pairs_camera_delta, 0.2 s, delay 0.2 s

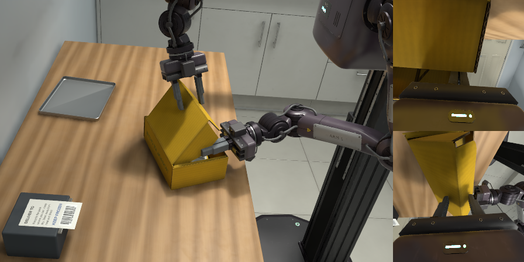R -15 -75 1129, 18 92 35, 92 -28 26, 48. L 21 50 1103, -90 28 -33, 43 58 -69, 2. Base. Camera 784, 10 -81 -58

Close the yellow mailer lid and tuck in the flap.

R: position x=-2 y=+6 z=+6 rotation rx=-3.7 ry=-5.2 rz=+6.9 grip=-10 | L: position x=+1 y=-2 z=+0 rotation rx=-0.3 ry=-0.3 rz=-0.3 grip=-2 | base forward=+0 left=+0 turn_left=+0.0
